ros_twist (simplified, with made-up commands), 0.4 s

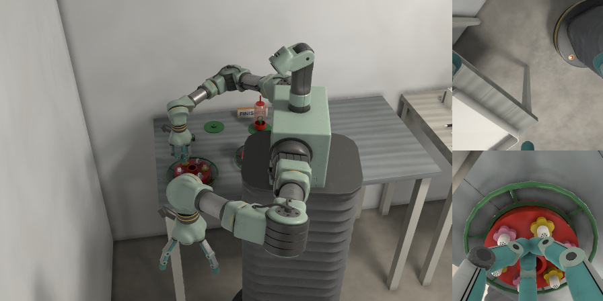R 475 -282 86, 0 0 -100, -87 -49 0, 0, tips 0 -5 147, 6 5 148, -7 4 148. L 303 423 317, 0 0 -100, 0 -100 0, 142, tips 0 82 147, 71 -41 147, -71 -41 147. Base. Camera 95 1287 1352, 10 -79 -61, -99 -11 -2

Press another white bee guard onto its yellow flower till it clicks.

right_twist: {linear: {x: -0.003, y: -0.022, z: -0.054}, angular: {x: 0.00, y: 0.00, z: 0.00}}
right_gripper: {position: 0.001}
right_thumb: {thumb_x: 0.000, thumb_y: 0.007, thumb_z: -0.005}
right_index: {index_x: -0.005, index_y: -0.004, index_z: -0.006}
right_middle: {middle_x: 0.005, middle_y: -0.003, middle_z: -0.005}
left_twist: {linear: {x: 0.000, y: -0.001, z: 0.000}, angular: {x: 0.00, y: -0.01, z: 0.00}}
left_gripper: {position: 0.142}
left_thumb: {thumb_x: 0.000, thumb_y: 0.000, thumb_z: 0.000}
left_index: {index_x: 0.000, index_y: 0.000, index_z: 0.000}
left_middle: {middle_x: 0.000, middle_y: 0.000, middle_z: 0.000}
cmd_vel: {linear: {x: -0.001, y: 0.000}, angular: {z: 0.000}}
